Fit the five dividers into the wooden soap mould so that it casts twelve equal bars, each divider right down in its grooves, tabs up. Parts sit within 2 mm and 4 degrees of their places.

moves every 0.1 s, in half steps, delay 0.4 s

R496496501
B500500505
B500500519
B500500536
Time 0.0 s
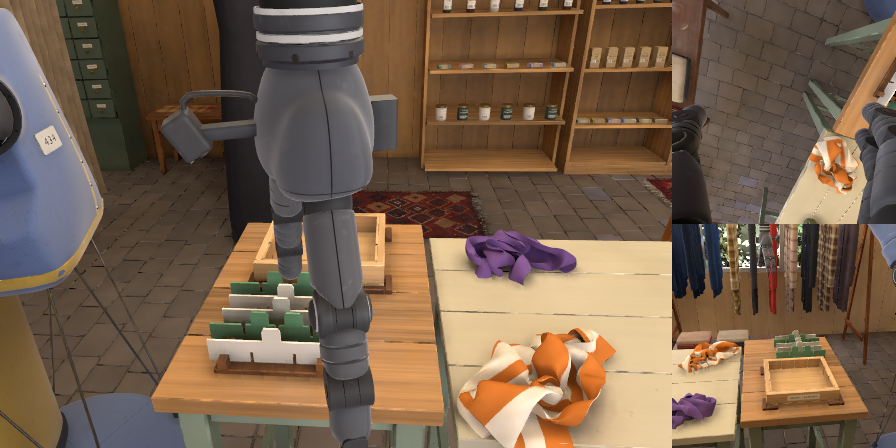C526 R499555323499600500482500598153t500408677i515590678m485590678e388450340

B500500550
B500500558
B500500561
B500500559
B500500551
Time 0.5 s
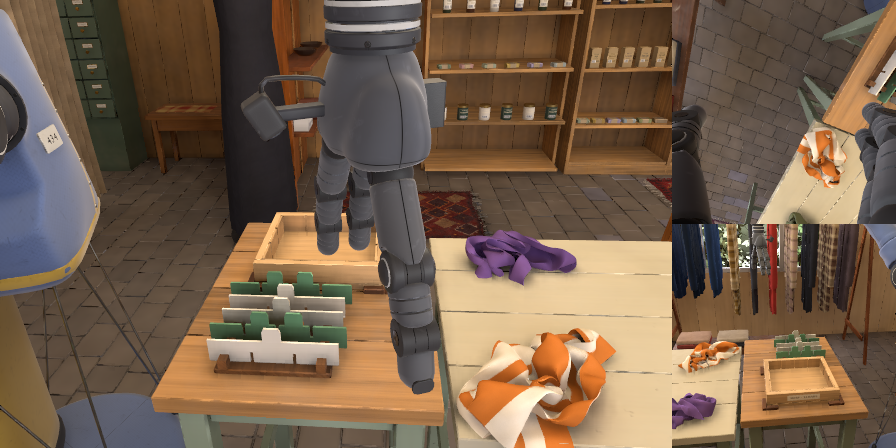C526 R512555337499600500474500597153t500408677i515590678m485590678e397450343

R496496500 B500500538
B500500520
hold
hold
hold
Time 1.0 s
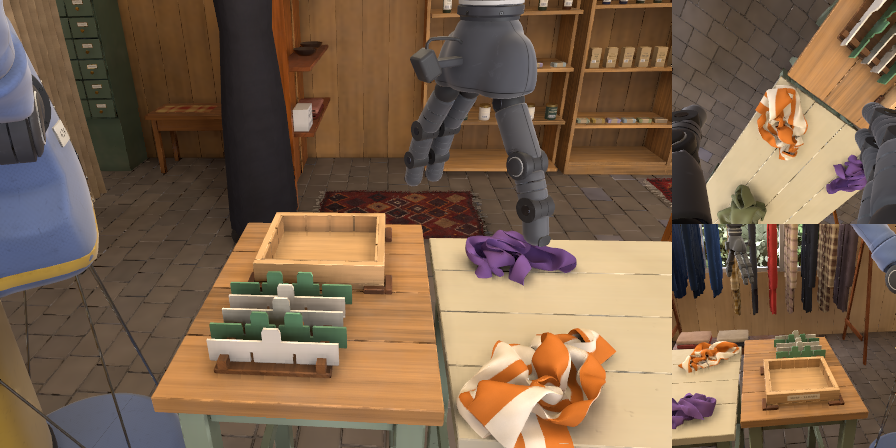C526 R540555380499600499455500589153t500408677i515590678m485590678e427450363

hold
R488504508500486500500t500505500i500495500m500495500
R478514512500472500500t500512500i500488500m500488500
R468520514502458500500
R462526518502448500500t500510499i500490499m500490499
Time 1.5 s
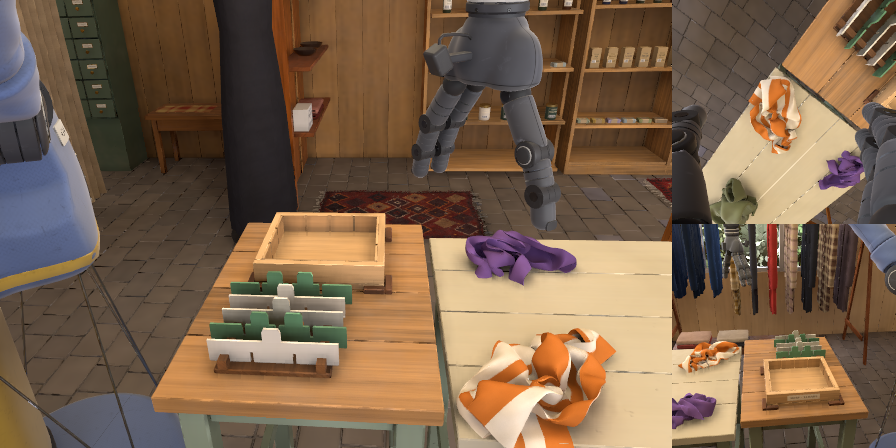C526 R542555385499600499453500588153t500408677i515590678m485590678e432450366

R460530522500444500500t500508499i500489499m500489499
R460530522500442502500t500507500i500489500m500489500
R460530522502442502500t500506500i500488500m500488500
R460530520502444502500t500506500i500487500m500487500e494516478
R458530520502444502500t500507500i500488500m500488500e500528468
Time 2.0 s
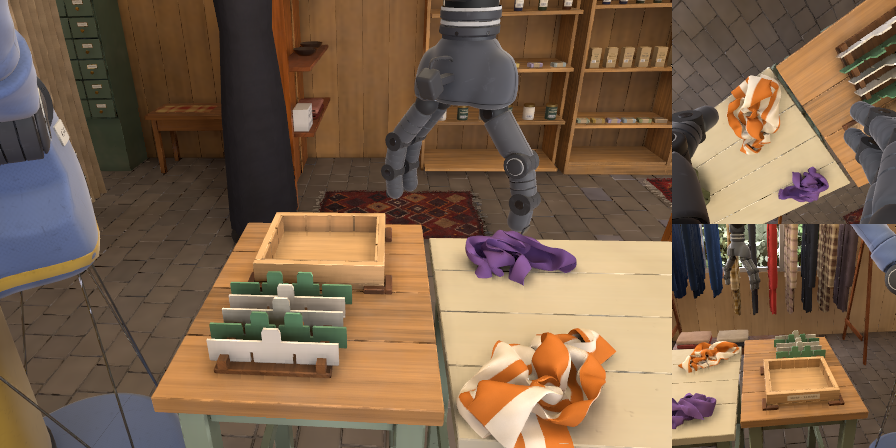C526 R535561388499600500425499566132t500422677i515576678m485576678e428450364

R460532520500444502500t500508500i500488500m500488500e500518480
R460530522500444502500t500509500i500488500m500488500
R460528524500444502500t500509500i500488500m500488500
R460528522500444502500t500509500i500488500m500488500
R460530520500444502500t500510500i500488500m500488500
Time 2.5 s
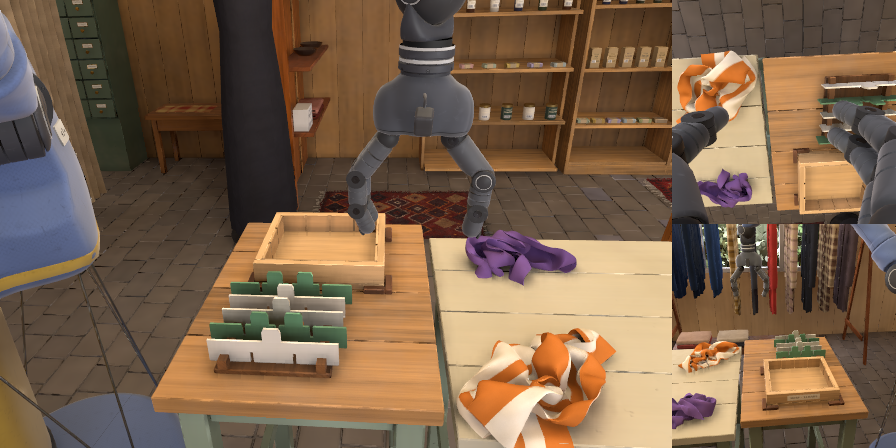C526 R525571394497600500401497515103t500432677i515558678m485558678e424451360

R460530520500444502500t500510500i500488500m500488500e504516484
R460530520500444502500t500511500i500488500m500488500e508532472
R460530520500444502500t500512500i500488500m500488500e506522482
R460530522498444502500t500512500i500488500m500488500
R460528524498444502500t500512500i500488500m500488500
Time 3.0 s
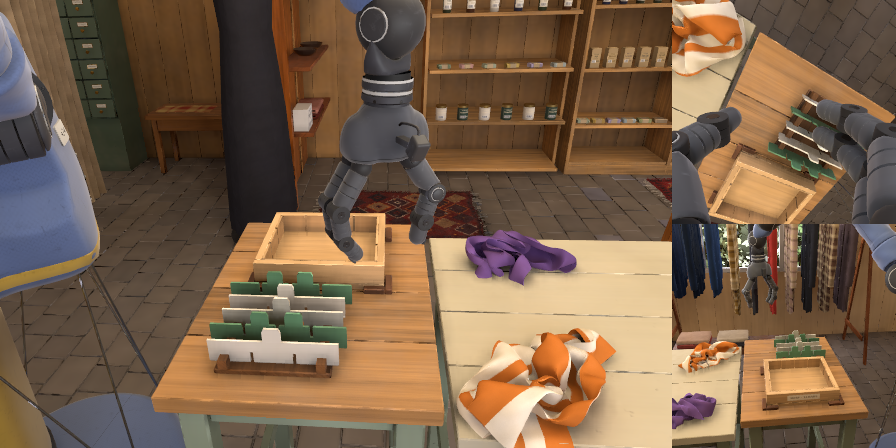C526 R514580400496600497408495461072t500446677i515540678m485540678e422450360

R460530522498444500500t500512500i500489500m500489500
R460534520500444500500t500512500i500495500m500495500
R460538520500446502500t500512500i500496500m500496500
R464554520498448502500t500512500
R468570518498454500500t500504498i500494498m500494498
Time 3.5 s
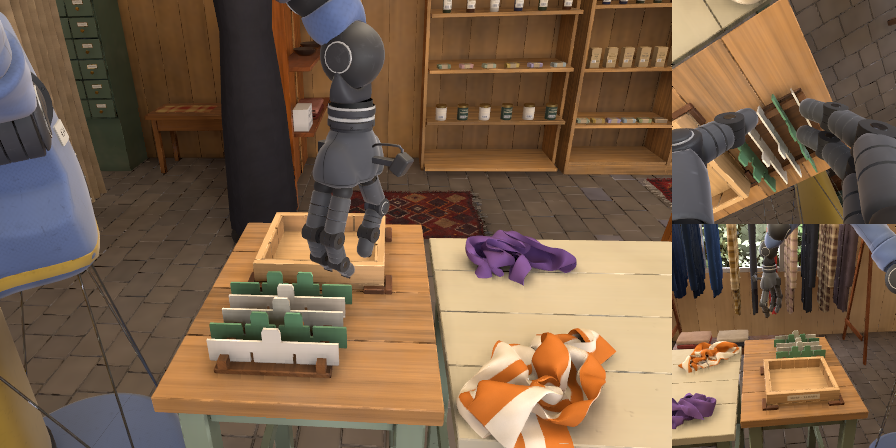C526 R504589406496600493443492418037t500463677i515523678m485523678e423452358

R478566512500472500500t500503500i500499500m500499500
R490550504502490500500t500504499i500497499m500497499
R496526500t500512497i500493498m500493498
R496504500500500498500t500501500i500501500m500501500
Rt500499501i500503501m500503501
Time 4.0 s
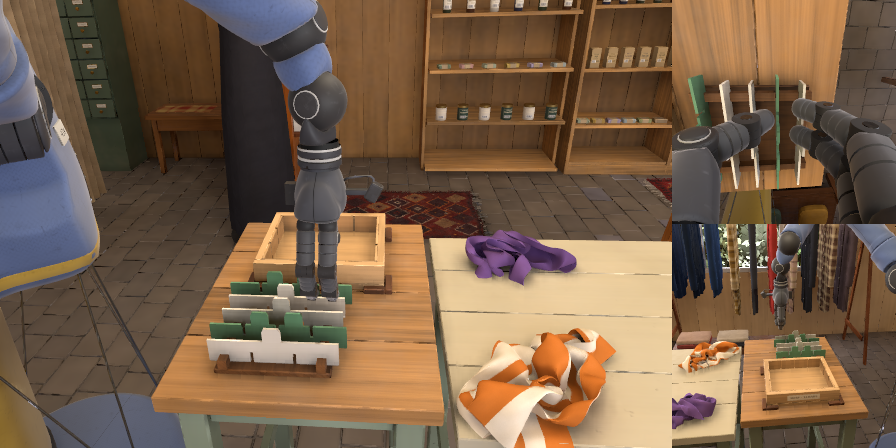C526 R495605411499600491488491401016t500478676i515516677m485516677e427455358

hold
hold
hold
R498496502
R498494504
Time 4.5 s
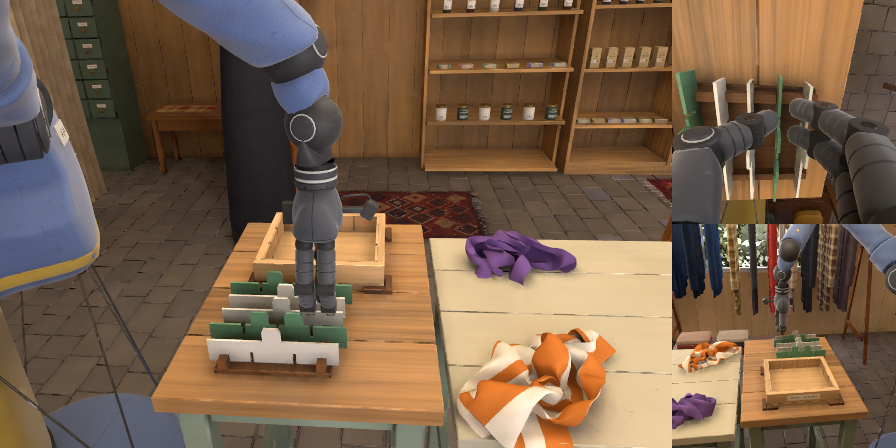C526 R494610411499600491490491401011t500482676i515516677m485516677e431458357

hold
hold
hold
R500514502
R502532502500498498500
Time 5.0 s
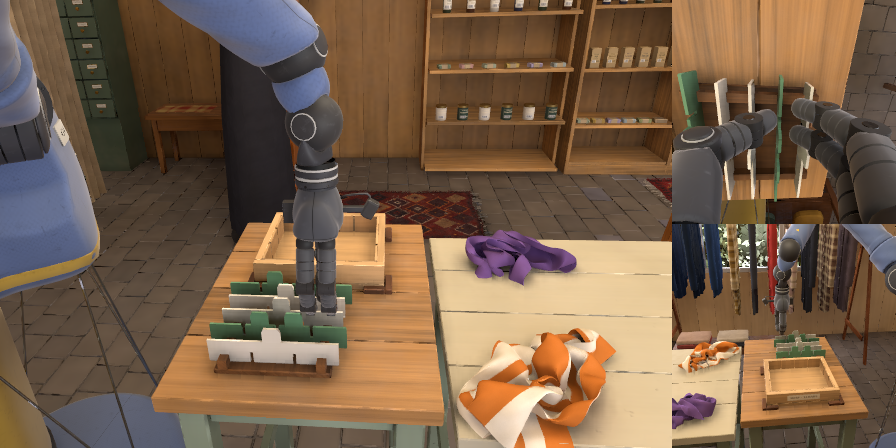C526 R494610411499600491490491401013t500481676i515517678m485517678e431458357

R502544502e534528498
R502546502
R500538500
R498524500
R496510502
hold
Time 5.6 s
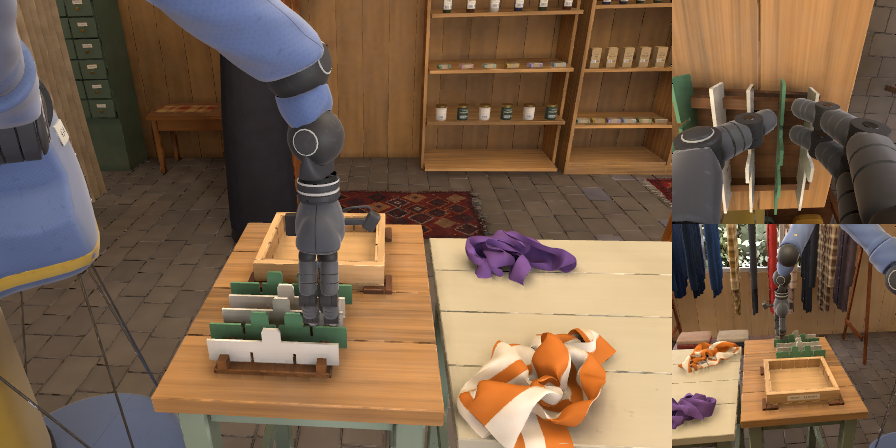C526 R495617411500600491491491401013t500481676i515517678m485517678e435462357

hold
R498496500
Rt500504500i500496500m500496500
hold
Rt500505500i500495500m500495500
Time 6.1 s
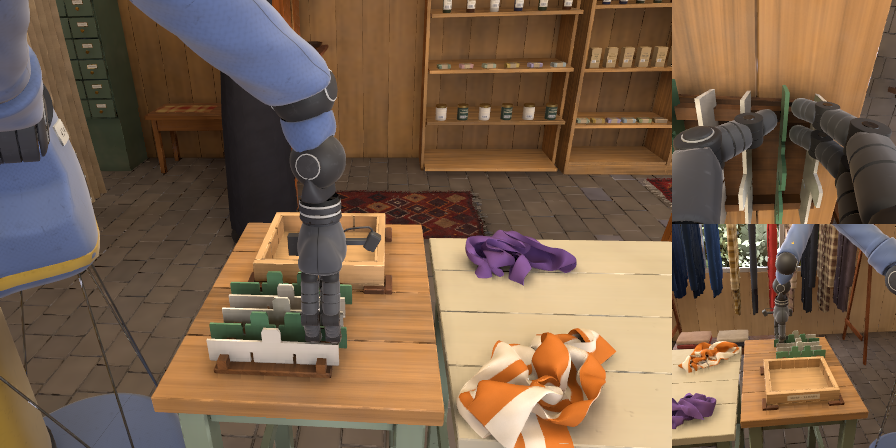C526 R495624411500600491491491401013t500481676i515517678m485517678e440466356

Rt500504500i500495500m500495500
Rt500504500i500495500m500495500
Rt500504500i500495500m500495500
Rt500504499i500497499m500497499
Rt500512494i500491496m500491496
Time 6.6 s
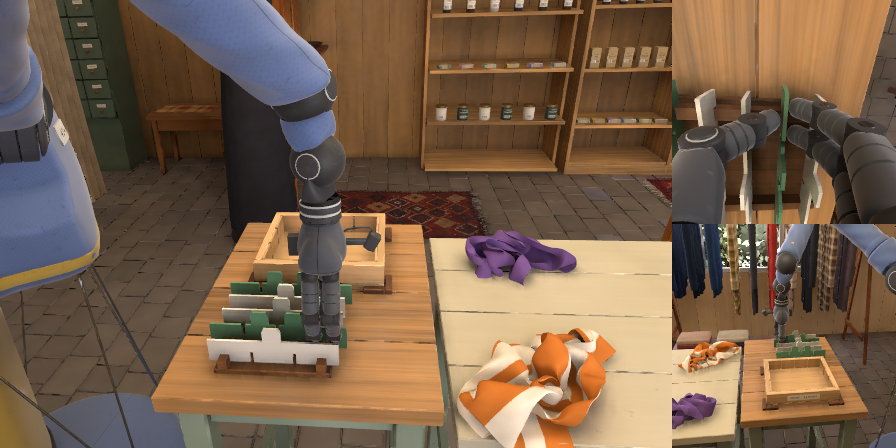C526 R495623411500600491491491401006t500485676i515513678m485513678e440466356

Rt500521489i500485492m500485492
Rt500523487i500483491m500483491
Rt500523488i500482491m500482491
Ri500482492
hold
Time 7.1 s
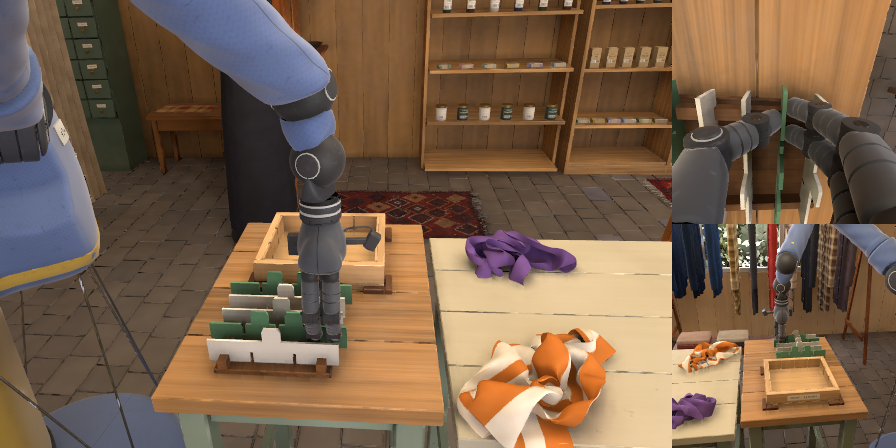C526 R495623411500600491491491401000t500488677i515510678m485510678e440466356

hold
R498480502
R498458502
R496434500
R496420502
R500416516
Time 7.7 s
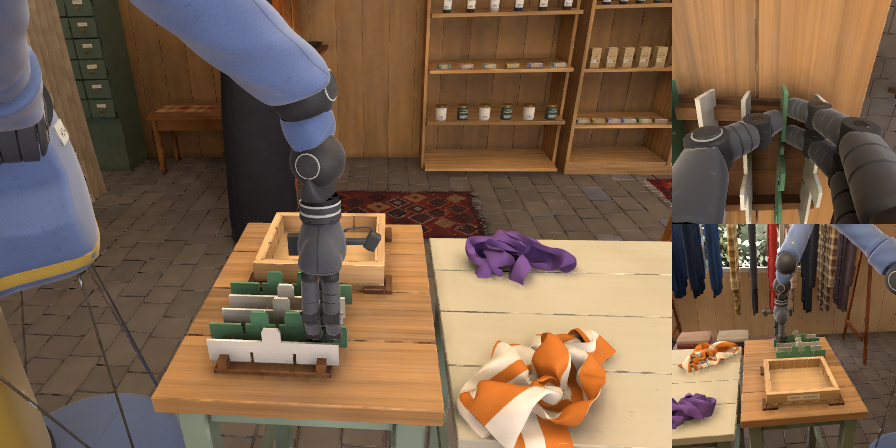C526 R495623411500600491491491401000t500489676i515509678m485509678e440466356

R506424536
R513456562498500502500e525474546
R517486586e557492553
R519498598500500502500e574526531
R519498594e572528529
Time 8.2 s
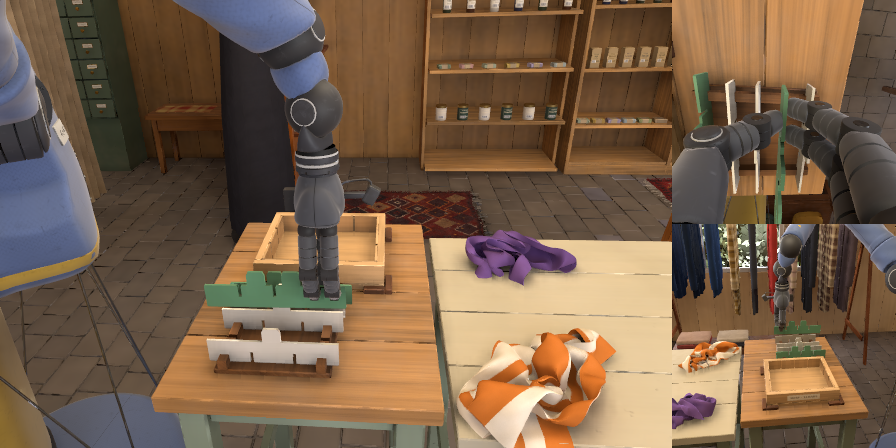C526 R495604414501600491491491401000t500489676i515509678m485509678e429456358

R517498592502500502500e565508551
R515496596e565516549
R517496596e564528541
R517498594502500502500e566534539
R519498594e567532545
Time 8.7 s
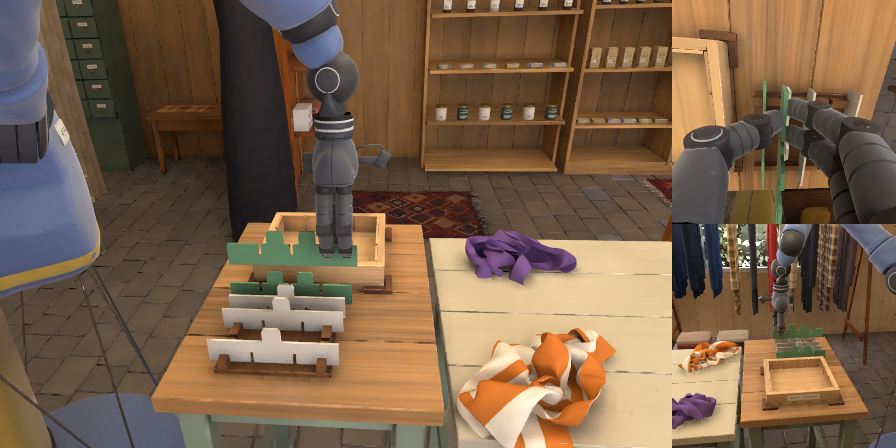C526 R501601437499600490491490401000t500489676i515509678m485509678e443455370

R519498596e565532547
R517496594e563536547
R517496594502498502500e563544545
R517498594e557536557
R517502588e553538555
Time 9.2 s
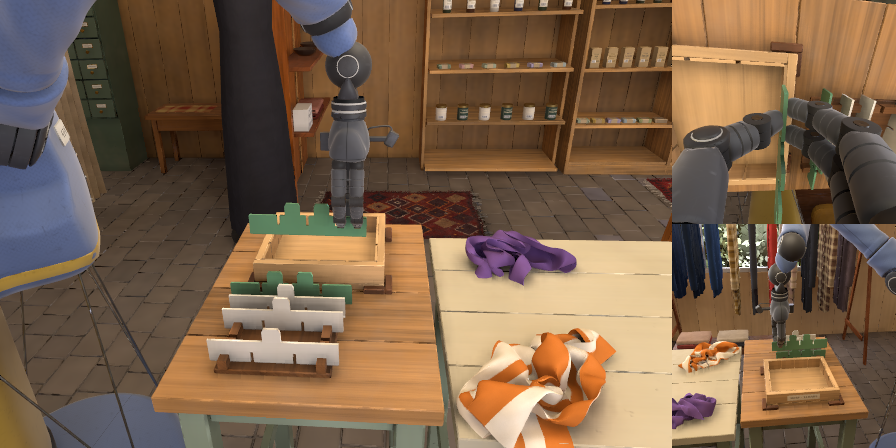C526 R507601464498599490491490401000t500489676i515509678m485509678e461459387

R511516568e546540539
R506536538
R502540516
R498532502
R496518500
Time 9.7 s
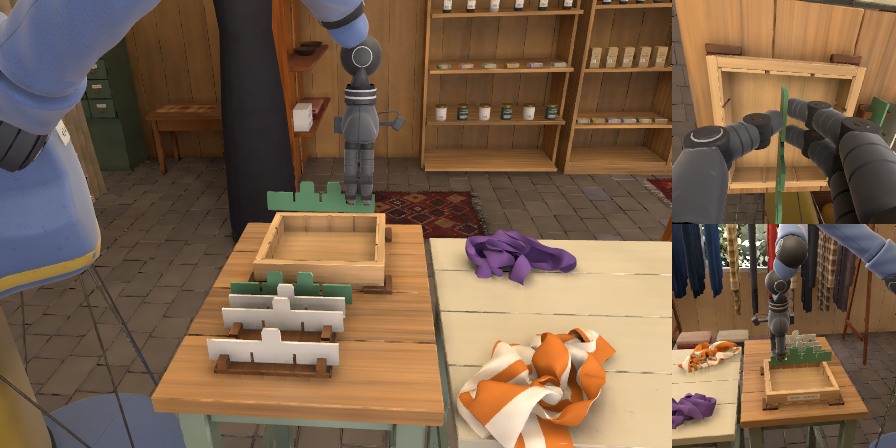C526 R512602489497599490492490401000t500489676i515509678m485509677e477467403

hold
hold
hold
hold
hold
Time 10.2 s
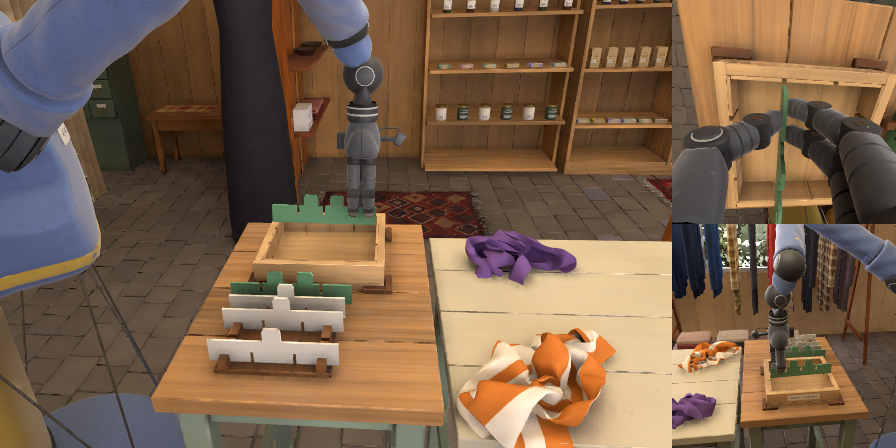C526 R513610493497600491492490401000t500489676i515509678m485509678e483473409

R496496500
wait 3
R500500498502502500500
R504506496
R502506498
R498504502
R498506502
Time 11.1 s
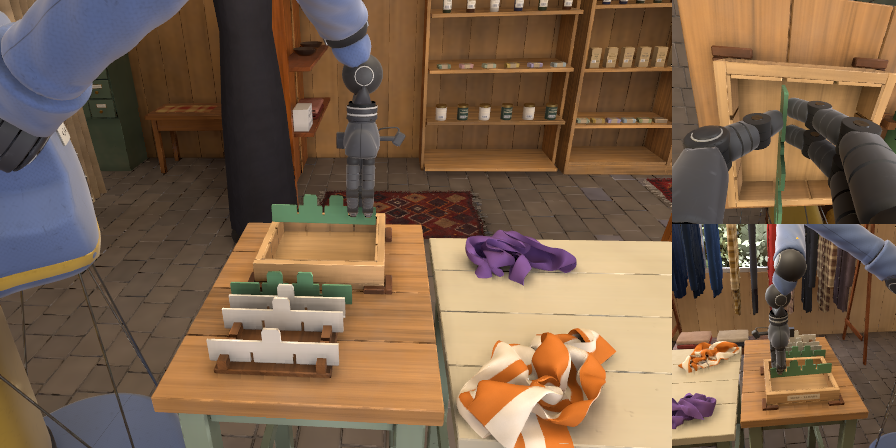C526 R513610492497600491491491401000t500489676i515509678m485509678e482473408

R498508500
R500506500
R502502500
R500500500500502498500
R496502502500502496500
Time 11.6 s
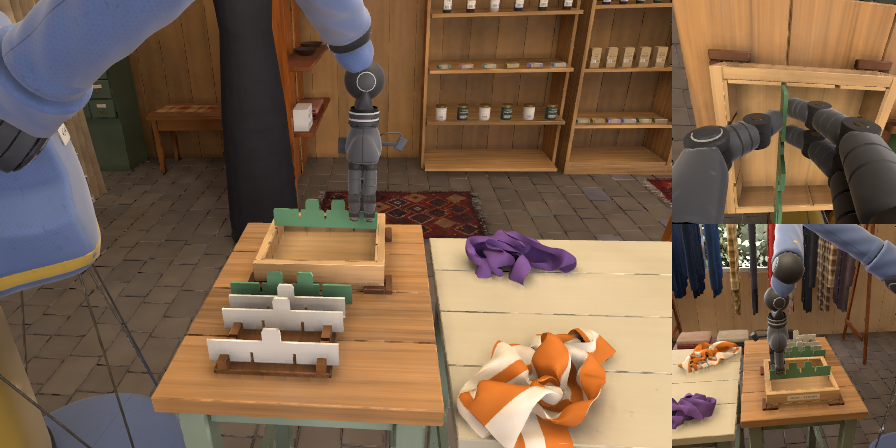C526 R514613492497600492491491401000t500489676i515509678m485509678e483474408

R496510502500500496500
R496516500
R496520500500500498500e512522500
R496522500
R498520500
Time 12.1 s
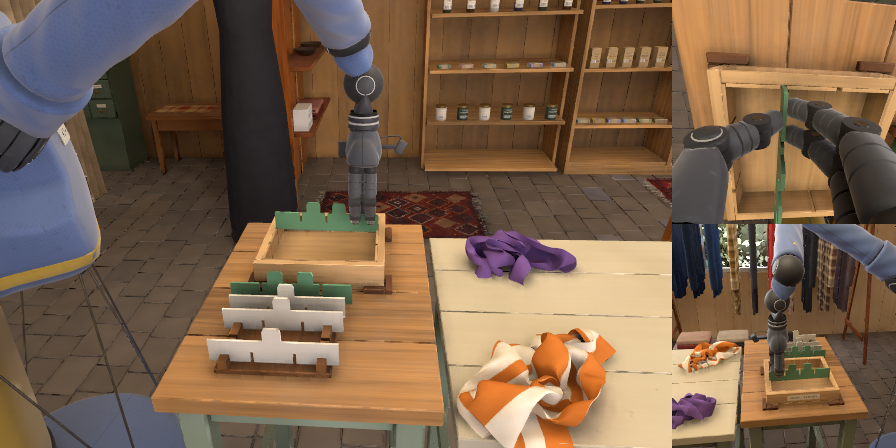C526 R514615492499600492490492401000t500489676i515509678m485509678e484475408

R498516502
R498512502
R498508500
hold
hold
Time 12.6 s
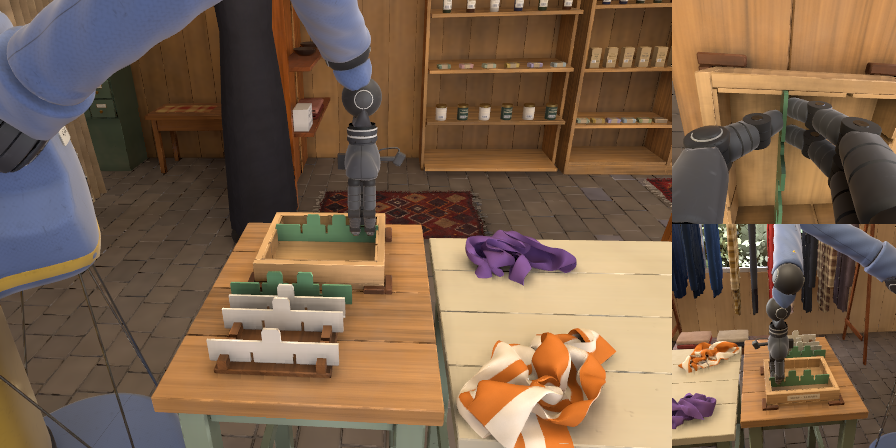C526 R514621492500600492490492401000t500489676i515509678m485509678e486478409

hold
Rt500511495i500491496m500491496
Rt500499500i500499500m500499500
Rt500498500i500501500m500501500
Rt500498500i500503500m500503500
Rt500497500i500504500m500504500
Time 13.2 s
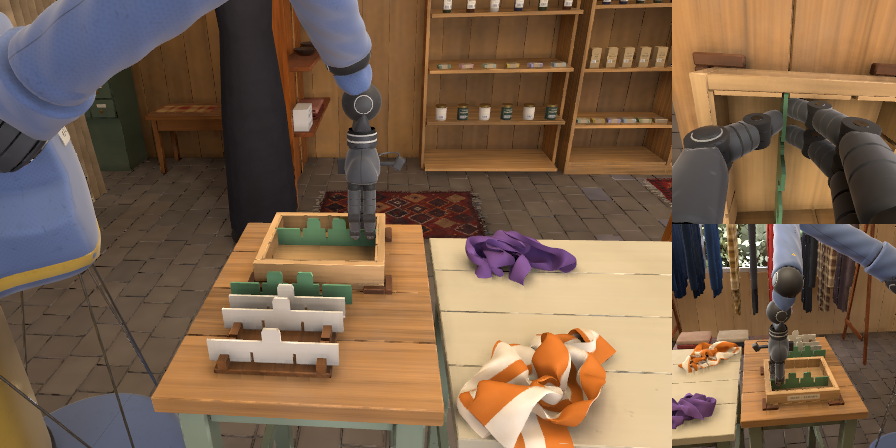C526 R514623492500600492490492401000t500489676i515509678m485509678e487479409

Rt500495500i500506500m500506500
R496498502
hold
hold
hold
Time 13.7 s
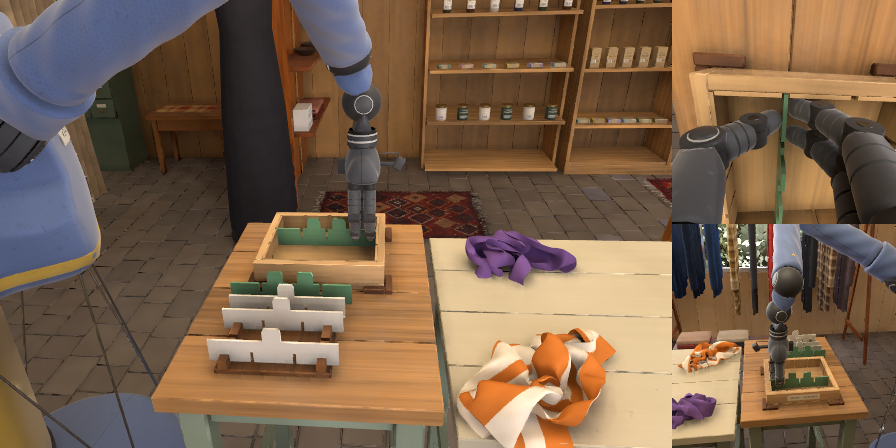C526 R514623492500600492490492401006t500485676i515513678m485513678e487479409

R498486500
R498466500
R496442498
R494422494e476472480
R490430474e474480462
R479458444e471494438
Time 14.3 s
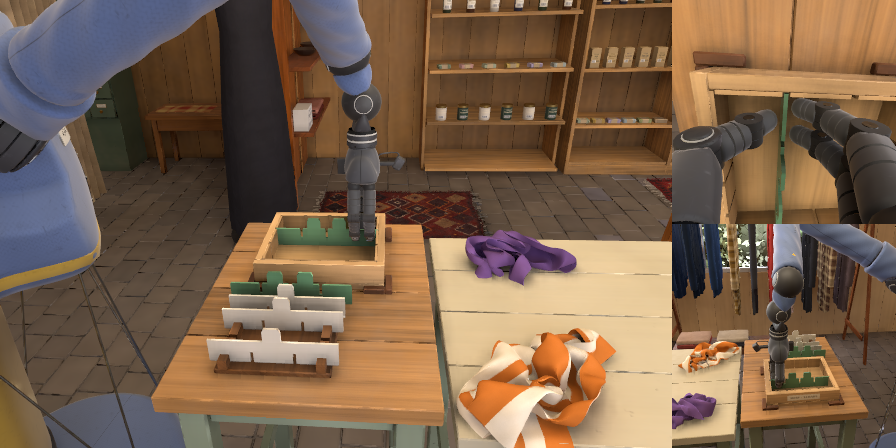C526 R514622492500600492490492401013t500481676i515517678m485517678e487479409

R473482420498500500500e469508422
R471494412e469518416
R471498412498498500500e467522414
R469498414e465526416
R469496416e463532416
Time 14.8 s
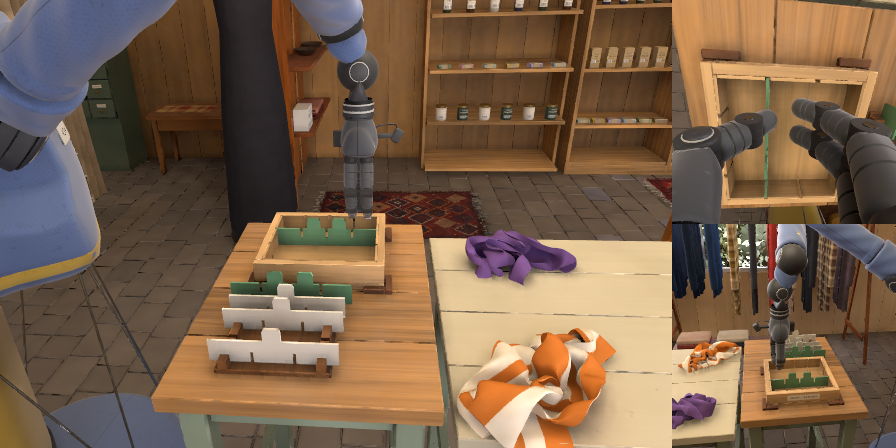C526 R511607485500600492490492401013t500481676i515517678m485517678e479472399

R471496414e459536414
R471502414496500500500e461544416
R471508416
R477516432e467538440
R486526464e484506480
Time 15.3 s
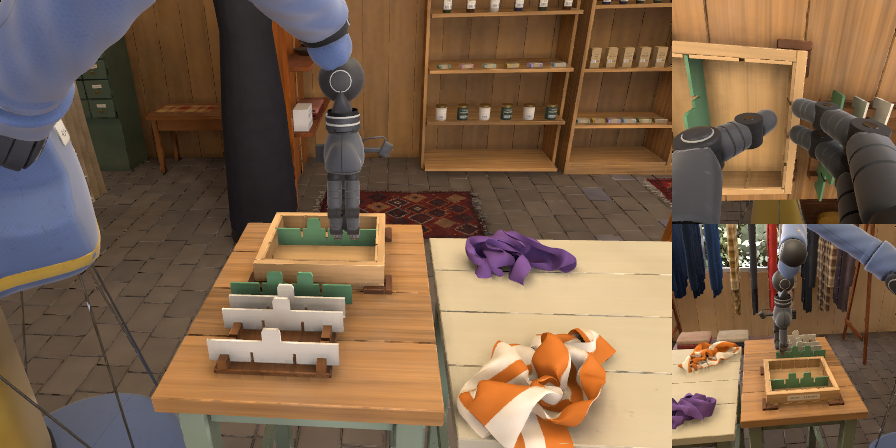C526 R504606461500600492491492401013t500481676i515517678m485517678e468479373

R492524486e496488502
hold
hold
hold
R500514498500500498500e500494504
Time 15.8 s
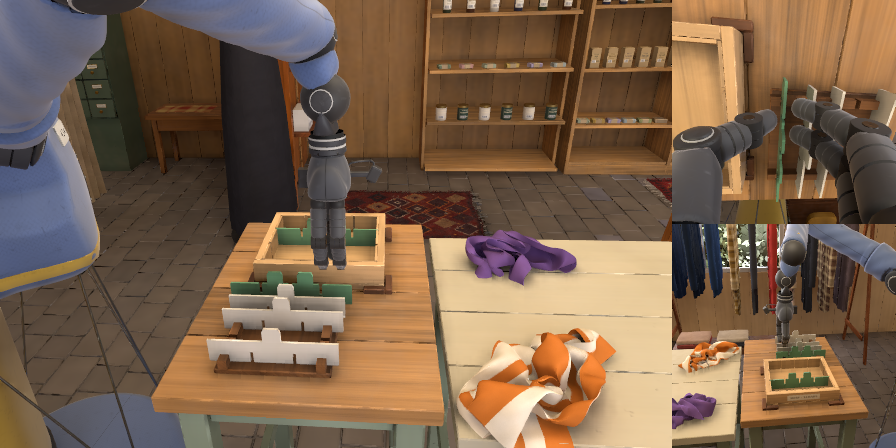C526 R498610442500600492491492401013t500481676i515517678m485517678e458488356

R500530498e504486514
R500536500e510498510
R498536502e512516500
R498532500e512524494
R498522500e508520492
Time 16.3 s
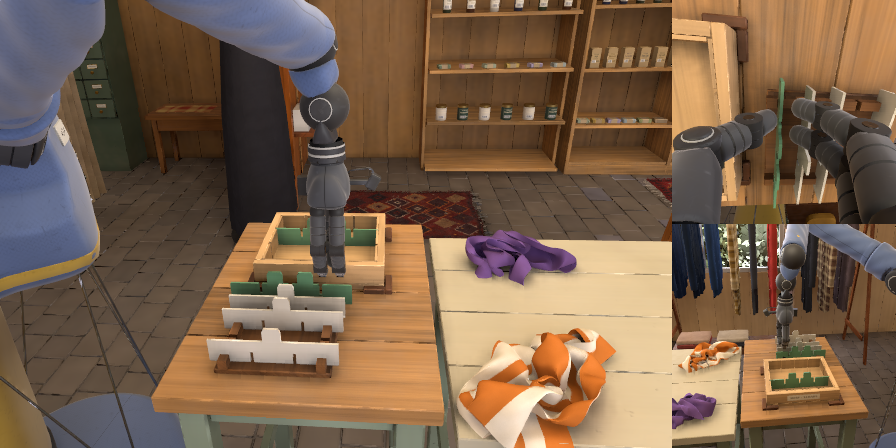C526 R498613441501600490491491401013t500481676i515517678m485517678e458485357

R498508500e504512494
Re500508494
R498496502
hold
hold
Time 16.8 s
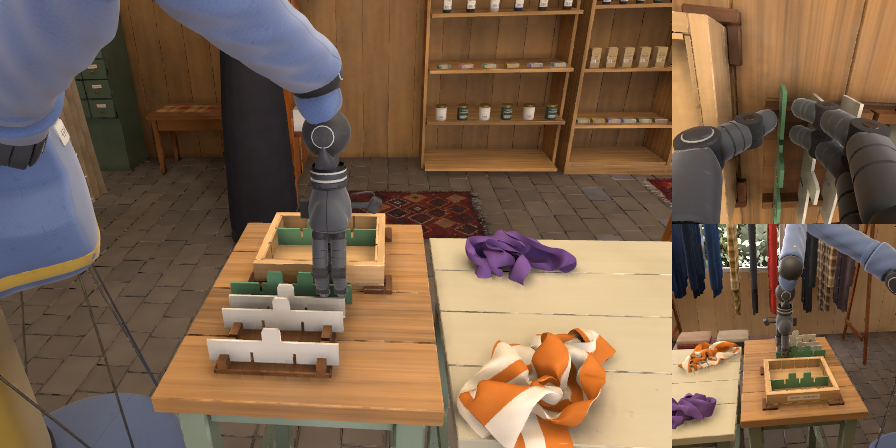C526 R498623440501600490491490401013t500481676i515517678m485517678e461486360

hold
Rt500504500i500495500m500495500
hold
Ri500495500
Rt500504500i500495500m500495500
Rt500504500i500495500m500495500
Rt500504500i500495500m500495500
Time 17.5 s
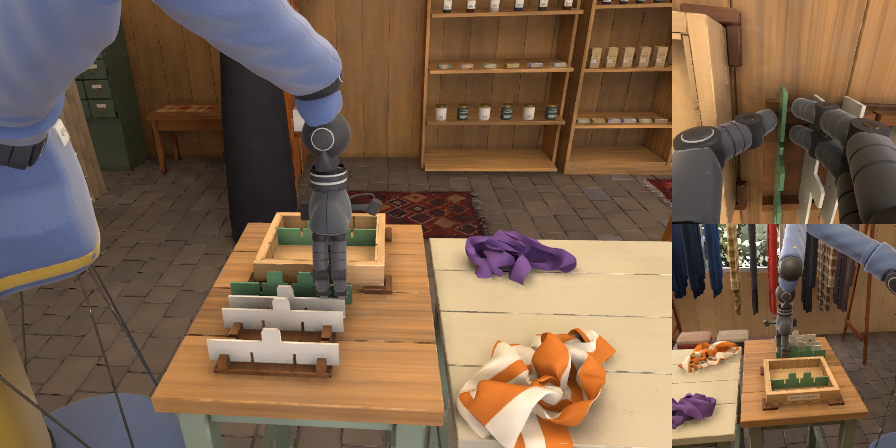C526 R498623440501600490491491401012t500482676i515516678m485516678e462486360

Rt500503499i500497499m500497499
Rt500512494i500491495m500491495
Rt500520489i500484492m500485492
Rt500522488i500483491m500484492
Rt500522489i500482492m500483492
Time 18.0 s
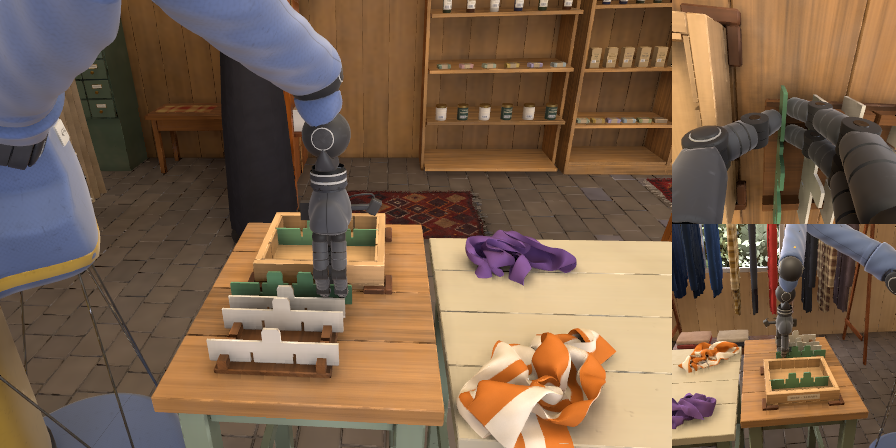C526 R498623441501600490491491401001t500487677i515510679m485510679e462486360

hold
hold
R496480500
R496460500
R498438502
R498424504
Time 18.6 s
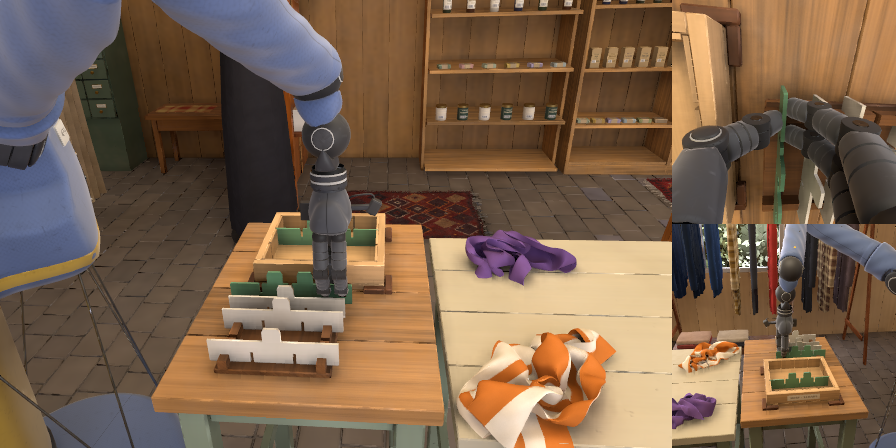C526 R498623440501600490491491401000t500489676i515509678m485509677e462486360

R502416514
R508422530
R519454554500500502500
R529482578500500504500
R535496588500500504500
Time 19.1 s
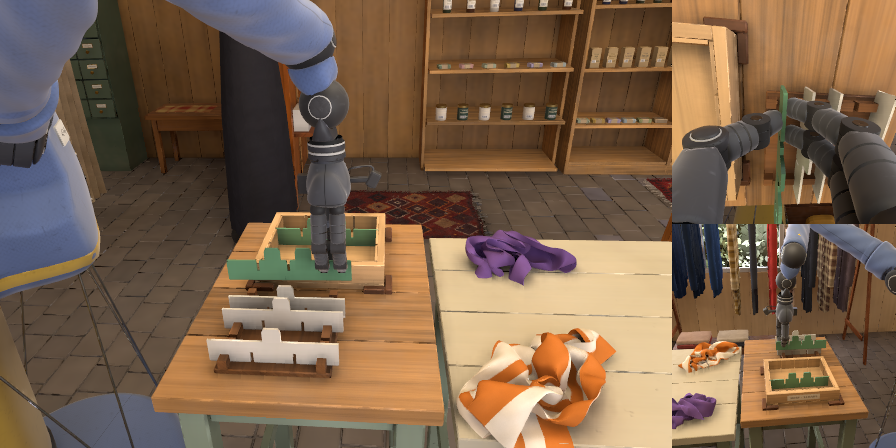C526 R498609441501600491491491401000t500489676i515509678m485509677e456481358

R533498590502500504500
R531498586
R529502582502500502500
R521518558e541512554
R510536532
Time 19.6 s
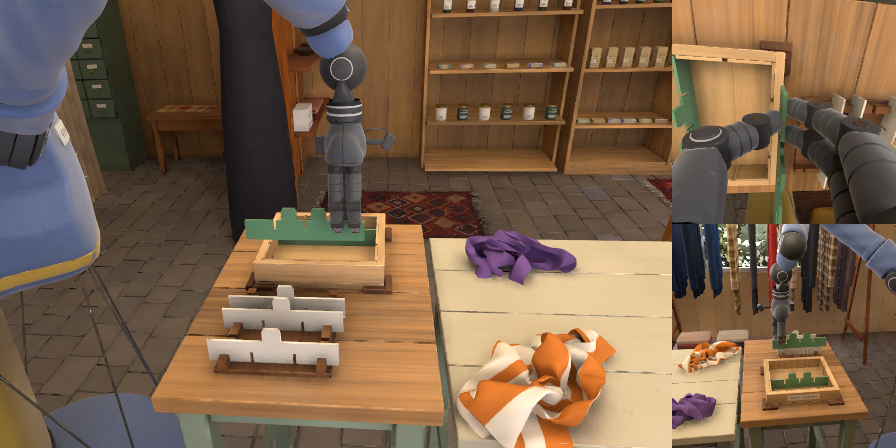C526 R506601459499599490491490401000t500489676i515509678m485509677e462468376

R504540512
R500532504
R496516500
hold
hold
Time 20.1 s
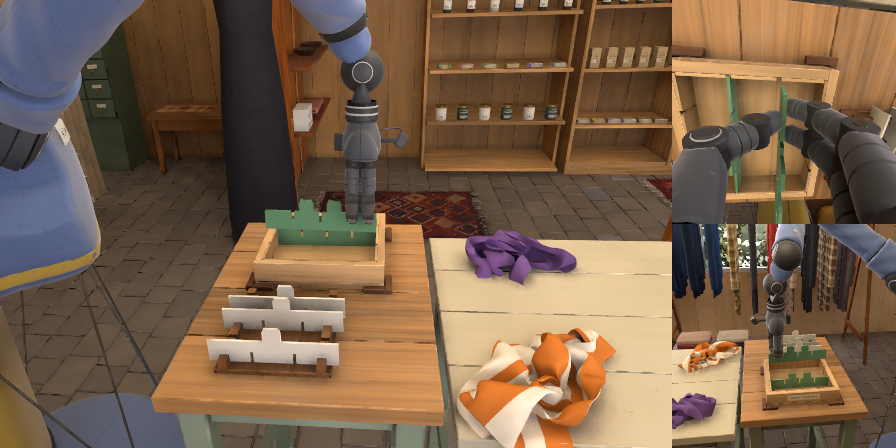C526 R512607475497599490491490401000t500489676i515509678m485509677e473467395

R496502502
R498510502
R498512500
R498510500
R498506500
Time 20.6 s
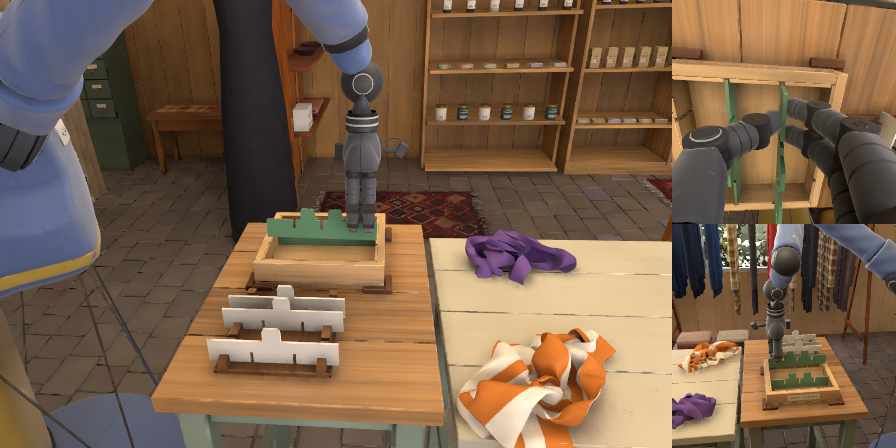C526 R512610475498600491491491401000t500489676i515509678m485509677e475469396

R500500500500502498500
R500500502
R498502502498500496500
R496510500
R496516500500500498500
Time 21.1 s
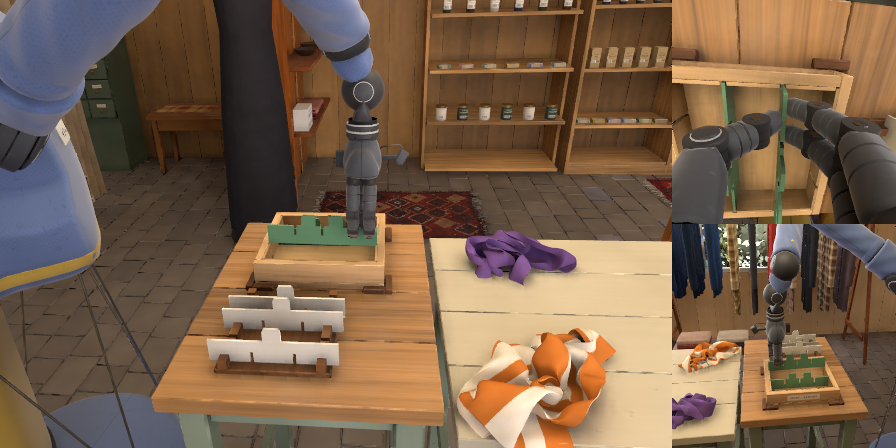C526 R512614475498600491491491401000t500489676i515509678m485509677e476470397

R498520500
R498522500
R498520502
R498518502
R498512500
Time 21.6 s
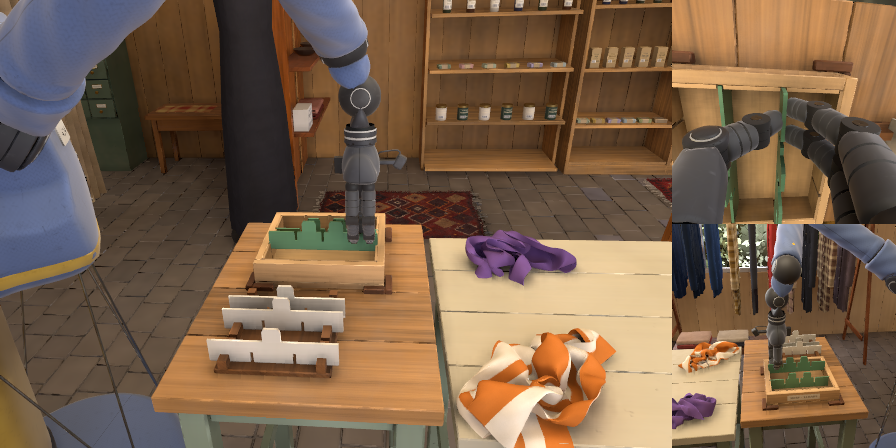C526 R512617475500600490490490401000t500489676i515509678m485509677e477471398

R498506500
R498502500
hold
hold
Rt500511495i500491496m500491496
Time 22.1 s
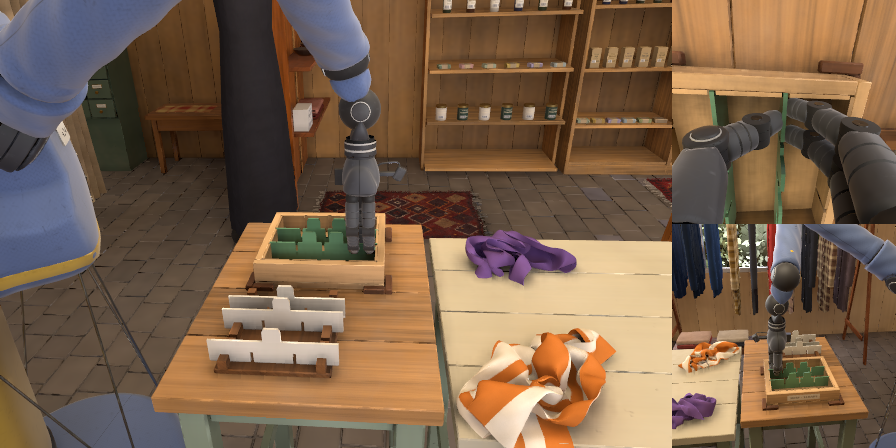C526 R512623475500600490490490401000t500489676i515509678m485509677e480474399

Rt500501500i500499500m500499500
Rt500499500i500501500m500501500
Rt500497500i500503500m500503500
Rt500497500i500504500m500504500
Rt500495500i500506500m500506500
hold
Ri500504500
Rm500502500
hold
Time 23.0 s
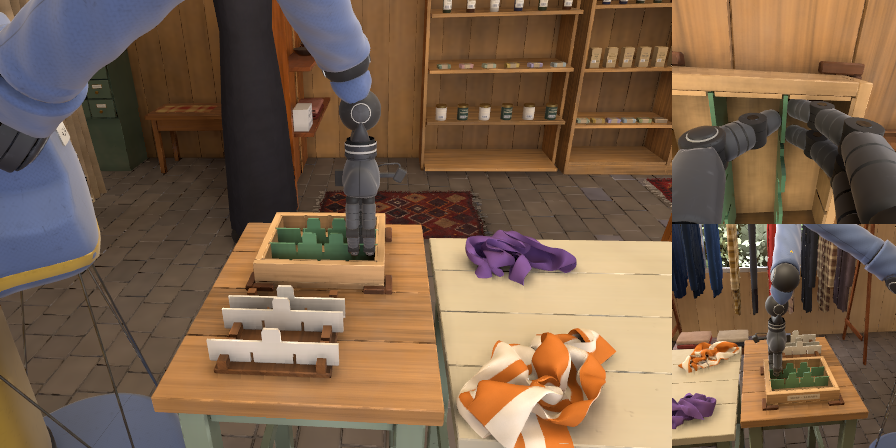C526 R512623475500600491490491401006t500485676i515513678m485513678e480474399

R496486502e500504492
R496464502e490494488
R496438496e476478480
R492418488e464468470
R484428466e461478452
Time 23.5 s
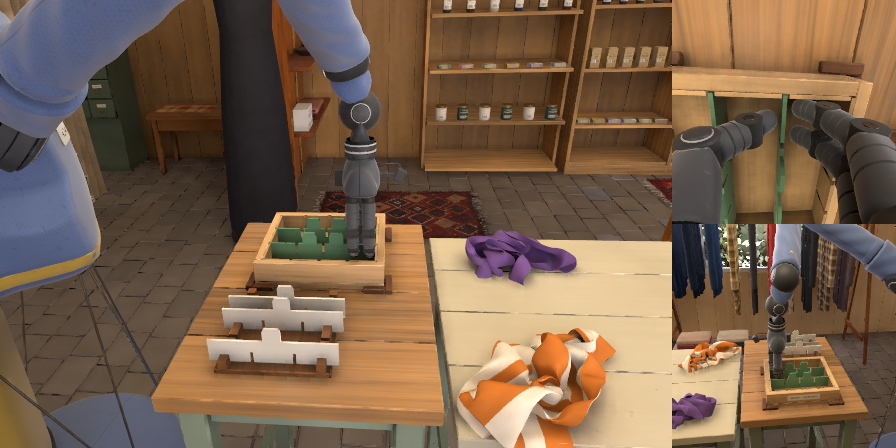C526 R512623475500600490490490401014t500481676i515517678m485517678e480474399

R471462436e461502426
R465488414500500500500
R463498408
R461498408
R459498410
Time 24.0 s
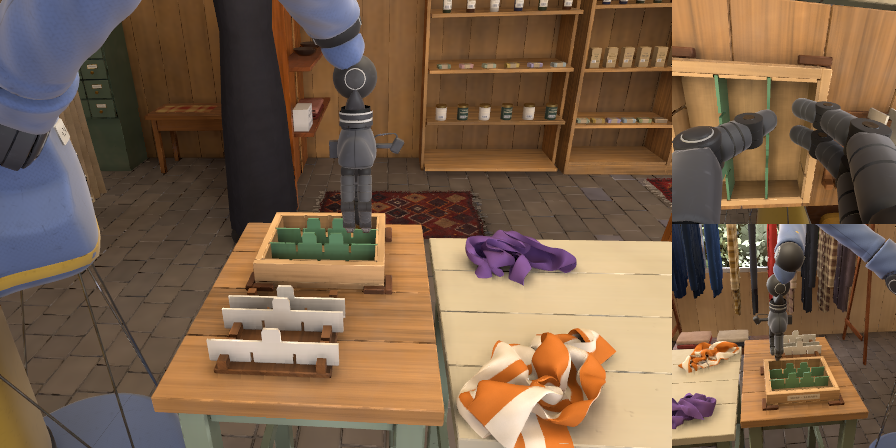C526 R510606470500600491490491401014t500481676i515517678m485517678e472468391

R461500412
R463504416498500500500e451560409
R469514428e459554426
R479528456e480518472
R490530482e496488504
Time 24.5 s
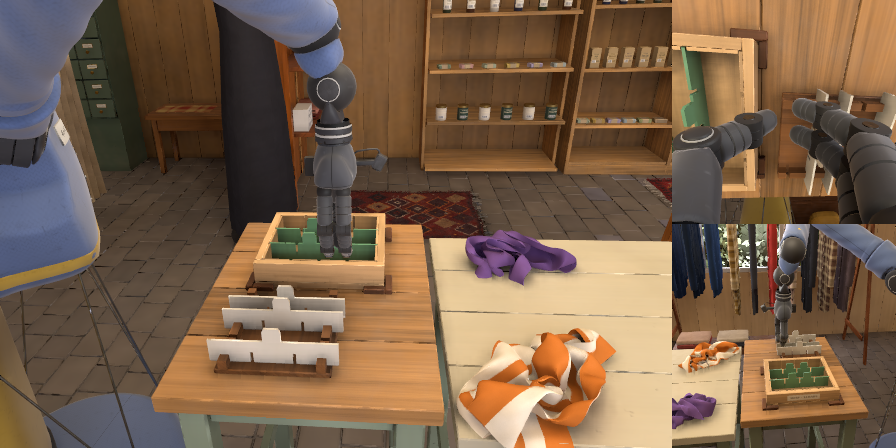C526 R500606444501600492490492401014t500481676i515517678m485517678e457476363

R494516494e500488508
hold
R498496498
R498496500500500498500
hold
